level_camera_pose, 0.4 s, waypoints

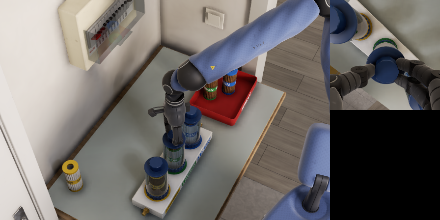R 12 1387 1030, -1 100 1, -18 -1 98, 32, tips 0 -27 176, 15 28 178, -15 28 178. Camera 2472, -1 77 63, 100 1 0
R503847508499600501482499598032t500500500i500500500m500500500

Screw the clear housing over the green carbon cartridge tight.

R502847507499600501557500582018t500528488i500477493m500479492
